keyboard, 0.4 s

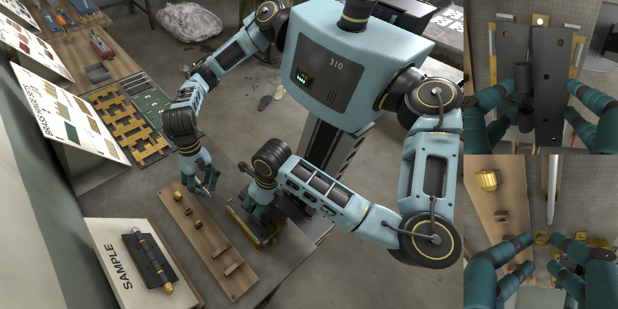R -76 648 390, 20 95 -25, 78 0 62, 17, tips 19 -15 131, 19 17 132, -19 15 131, -19 -15 131. L 88 666 340, 0 100 0, 70 0 71, 51, tips 18 34 131, 19 -33 131, -19 -33 131, -19 34 131. Base. Camera 1565, 1 79 62, 100 -1 0

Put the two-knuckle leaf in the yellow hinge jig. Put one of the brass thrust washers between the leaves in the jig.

R> x3 L> d1 f1 w1 e2 x15
